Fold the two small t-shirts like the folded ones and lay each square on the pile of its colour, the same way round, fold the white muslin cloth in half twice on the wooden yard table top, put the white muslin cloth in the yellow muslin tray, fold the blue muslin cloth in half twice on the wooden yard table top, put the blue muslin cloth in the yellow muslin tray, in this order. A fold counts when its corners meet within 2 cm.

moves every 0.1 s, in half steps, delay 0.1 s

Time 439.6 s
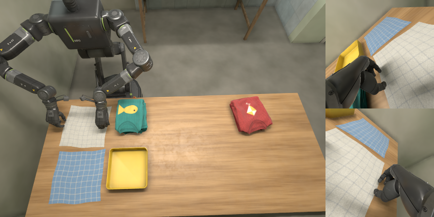C565 R344759350503600500496500400014t515526624i515567625m506544574r490540566l479539559e277681408 L407759348496600500504500600021t515478624i515428626m506456574r490460566l479461560e475689414

R502506502 L500506500
R502506502 L500506502
R500508502 L502508502
R500506502i500499500 L502508502
R500506502 L500506502i500501500
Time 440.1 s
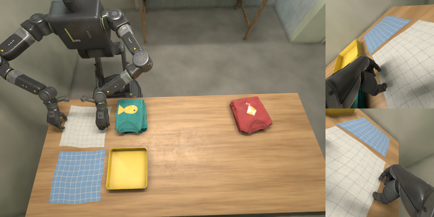C565 R344761350503600500496500400026t515519624i515575625m506544574r490540566l479539559e278683408 L408761348496600500504500600025t515480624i515425626m506456574r490460566l479461560e475690414

R500506502 L500504502
R500504502 L500504502
R502504502 L500504502
Re506496496 L500504502
R500502502
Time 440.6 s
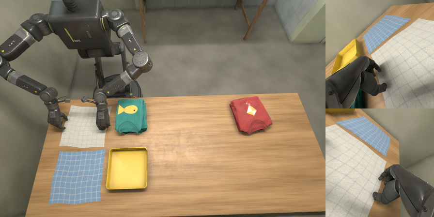C565 R345763350503600500496500400025t515519624i515574625m506544574r490540566l479539559e278684408 L407763348496600500504500600024t515481624i515426626m506456574r490460566l479461560e474691414

R500500500 L502502502
R500502502
Rt501501500
Rt501505500i501495500m500500499r500501499l500500499 Li499500500
Rt501510499i501491499m500500497r500500497l501500497
Rt501510499i501490499
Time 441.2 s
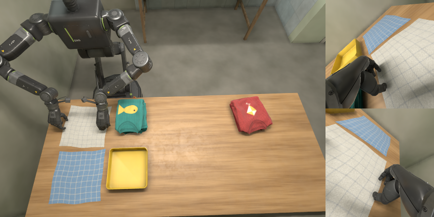C565 R344763350503600500496500400024t515520624i515574625m506544574r490540566l479539559e278684407 L407763348496600500505501600024t515481624i515426626m506456574r490460566l479461560e474691414

Rt501510498i501491498m500500497r500500497l501501497 Lt500499500i500502499
Rt500505499i500496499m500500497r500500497l501500497 Lt501493500i501508499m500500499r500500499l500500499
Rt499502500i499499500m500500497r500500497 Lt501488498i502513497m500500497r500500497l500500497
Rt499498501i499502501m500500497r500501497l500501498 Lt501486497i502513497l501500497
Ri499502501r499501499 Lt500491499i500508499m500500497r500500497
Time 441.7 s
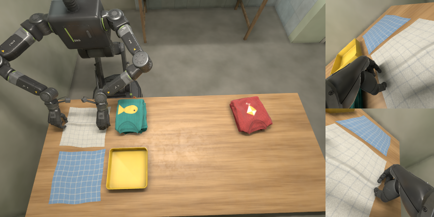C565 R344763350503600500496500400008t516531623i516563624m506544569r490540561l480539555e278684407 L407763348496600500505500600016t516475624i516433624m506456573r490460564l479461558e474691414

Ri500502501l500501500 Lt499507502i498492503m500500502r500500502l500500502
Rt500496501i500503501m500500502r500500502l500500502 Lt499511503l500500502
Rt499494501i499505501m500501504r500500504 L500498502t499512502i499490501
Ri499505501m500500504r500499504l500499505 Lt499509501i499493501m500500502r500500502l500500501
Rt499495501i499505501m500501504r500499503 Li499494501
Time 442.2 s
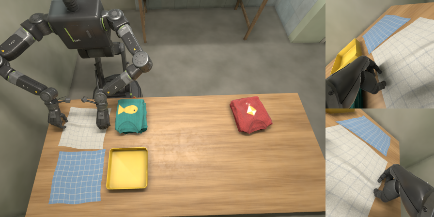C565 R344763350503600500496500400013t515527624i516566625m507544569r490540561l479540555e278684407 L407763348496600500504500600016t515475624i515432625m506456573r490460565l479461559e474691414

Ri500504500m500500502r500500502
R500498502t500497500i500504500m500500502r500500502 L500498502
Rt500497500 Li500497500
Ri499501500m500500501r500500501
Ri499500500m500499501 Lt501498500
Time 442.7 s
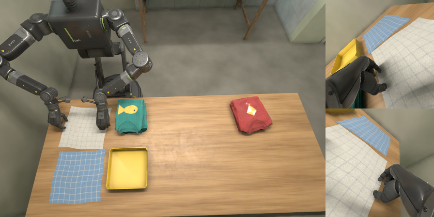C565 R344763350503600500496500400019t515523624i515571625m507544573r490540566l479539559e278683407 L407763348496600500504500600023t514481625i515428626m506457574r491460566l479461559e474691414

Lt501497500i500499500
Rt500497500i500502500 Lt501499500i500498500
Lt501499500
hold
R500498500502500500500t501498500 L502500500502500500500
hold
R502500500t500500501 L500500500502500500500i499500500
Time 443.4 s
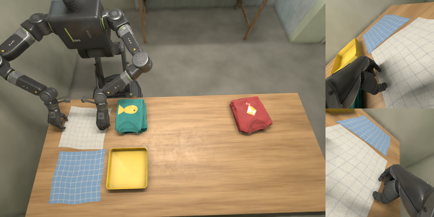C565 R344763350503600501496501400023t515520624i515572625m507543574r490540566l479539559e278683407 L407763348496600501504499600023t515479625i515426625m506457574r491460566l479461559e474691414

R502500502502500500500t500501500 L500500502502500498500
L502500502
Rt500505499i501495500 L502500502502500500500
R500500504t499501500i500500501 L502500504i500501500
R501500508 L501500508
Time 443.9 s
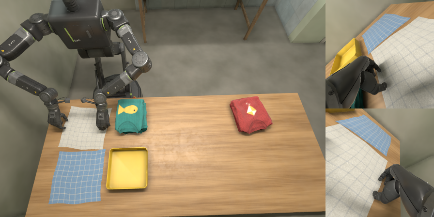C565 R344763350503600502496502400020t515522624i515571625m507543574r490540566l479539559e279683407 L407763348496600502505498600023t515479625i515427625m506457574r491460566l479461559e474691414

R501500514t500499500i500502500 L501500512
R501502516 L501500516
R501502518 L501500518
R501500518 L501500518i500502500
R501500520i500498499 L501500518
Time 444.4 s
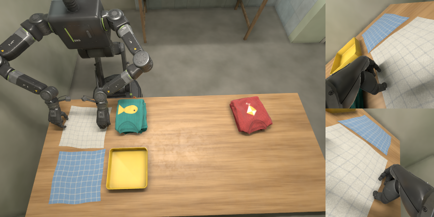C565 R345763353503600502496502400022t515522624i515574626m507543574r490540566l479539559e278683408 L408763351496600502504498600023t515479625i515427625m506457574r491460566l479461559e475691415

R501500518 L501500518
R501500516i500498500 L501502516
R499500512 L501502514i501502500
R499500510 L501500512
R499500510i500498500 L501500510
